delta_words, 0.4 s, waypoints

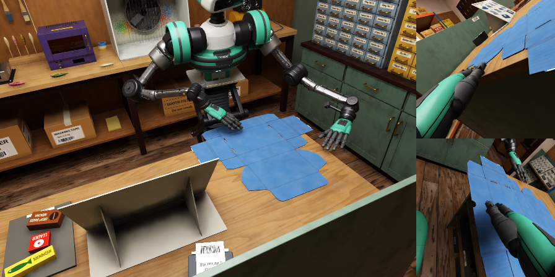R 5 777 1172, -1 100 2, 98 1 -22, 30, tips 55 104 74, 27 144 96, 5 154 102, -17 145 98, -39 122 87. L 488 819 1030, -25 92 -32, 56 40 73, 29, tips 56 -104 74, 26 -142 100, 5 -153 102, -18 -145 97, -40 -121 88. Base. Camera 1584, -4 58 81, 100 6 0

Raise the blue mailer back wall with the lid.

R left 5 down 21 away 5 tipaway 0i500499501m500499501r500500500l499501498 L right 0 close 1t501500500i500498496m500500500r500501501l500499498 B500500500
